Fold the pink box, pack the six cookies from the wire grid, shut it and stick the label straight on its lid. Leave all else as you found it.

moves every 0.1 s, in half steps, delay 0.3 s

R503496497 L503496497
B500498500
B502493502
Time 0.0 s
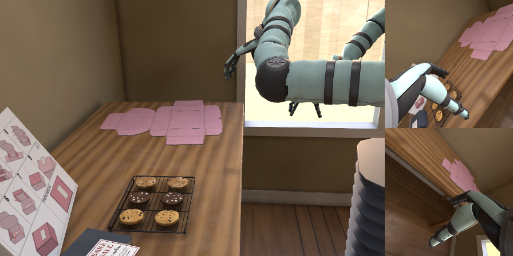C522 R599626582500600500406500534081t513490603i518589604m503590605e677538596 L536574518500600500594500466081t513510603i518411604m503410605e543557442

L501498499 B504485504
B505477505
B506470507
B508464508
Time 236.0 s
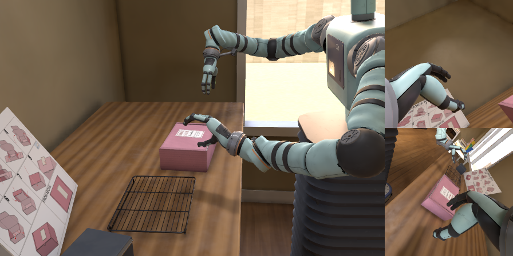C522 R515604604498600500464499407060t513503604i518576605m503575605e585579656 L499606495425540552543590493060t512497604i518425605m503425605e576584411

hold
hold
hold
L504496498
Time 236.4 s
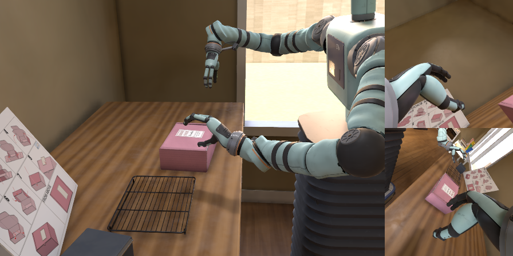C522 R516602612498600500464500407060t513503604i518576605m503575605e589576659 L499606495425540552543590493060t512497604i518425605m503425605e576584411

R502496502 L504496498
hold
hold
R502498500
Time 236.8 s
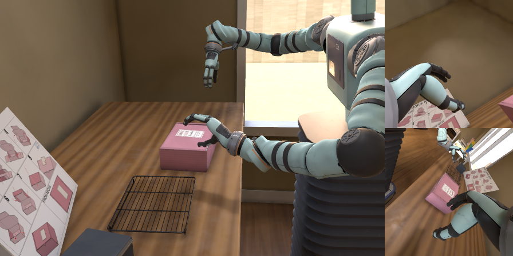C522 R517602612498600501464500407060t513503604i518576605m503575605e589576659 L499606495425540552543590493060t512497604i518425605m503425605e577584411

hold
hold
hold
hold
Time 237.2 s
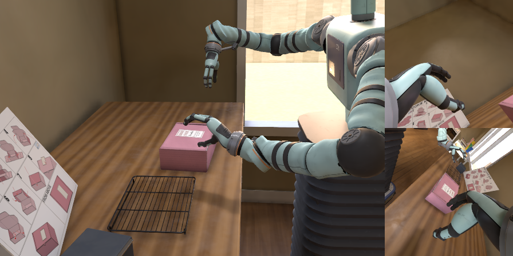C522 R516602612498600501464500407060t513503604i518576605m503575605e589576659 L499606495425540552543590493060t512497604i518425605m503425605e577584411

hold
hold
hold
hold
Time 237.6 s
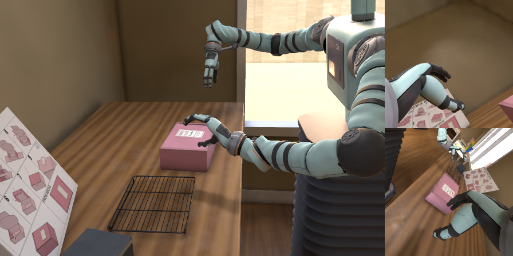C522 R516602612498600501464500407060t513503604i518576605m503575605e589576659 L499606495425540552543590493060t512497604i518425605m503425605e577584411

done
